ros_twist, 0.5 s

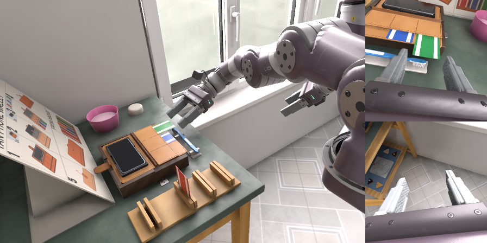R 462 -159 -10, 62 33 -71, 48 -88 1, 69. L 588 226 49, 2 92 -40, 100 -2 -1, 66. Base. Camera -34 528 499, 74 -38 -56, -53 -84 -12

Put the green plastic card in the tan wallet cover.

right_twist: {linear: {x: 0.000, y: 0.001, z: 0.000}, angular: {x: 0.00, y: 0.00, z: 0.00}}
right_gripper: {position: 0.070}
left_twist: {linear: {x: -0.001, y: -0.001, z: -0.001}, angular: {x: 0.02, y: 0.01, z: -0.01}}
left_gripper: {position: 0.035}
cmd_vel: {linear: {x: 0.000, y: 0.000}, angular: {z: 0.000}}
